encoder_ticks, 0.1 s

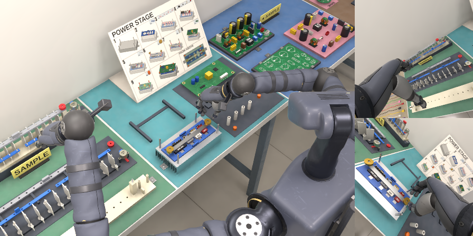R joints 69 43 -68 116 50 -79 51, 535 -116 113, 0 0 -100, 96 29 0, 21, tips 16 31 123, 23 66 125, 6 67 124, -10 40 65, -21 39 58. L joints 98 67 -59 93 74 -97 30, 540 420 353, 0 0 -100, -99 -17 0, 96, tips 15 12 123, 21 -106 124, 4 -106 125, -13 -107 122, -28 -104 102. Torso joints 628. Base. Camera -208 688 1333, 49 -44 -75, -65 -76 1
2834,2536,1273,3365,2622,1147,2627,21,16,31,123,23,66,125,6,67,124,-10,40,65,-21,39,58,3160,2807,1380,3111,2888,941,2393,96,15,12,123,21,-106,124,4,-106,125,-13,-107,122,-28,-104,102,628,0,0,2048

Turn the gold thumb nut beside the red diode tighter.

2829,2536,1271,3363,2617,1152,2627,28,15,25,124,24,69,126,6,68,125,-10,40,66,-21,39,59,3160,2807,1380,3111,2888,941,2393,96,15,12,123,21,-106,124,4,-106,125,-13,-107,122,-28,-104,102,628,0,0,2048
